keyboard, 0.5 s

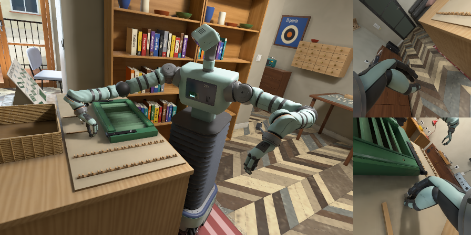R -366 578 958, 0 100 0, 90 0 -43, 5, tips 13 30 105, 20 48 105, 5 46 105. L 328 440 614, 0 100 0, 77 0 64, 12, tips 12 -27 104, 20 -51 105, 6 -52 105. Base. Camera 600, 5 40 91, 99 -13 0

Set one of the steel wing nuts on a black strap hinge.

R> r54 x5 thumb -1 2 0 index 0 -1 -1 middle 0 -1 0 L> x1
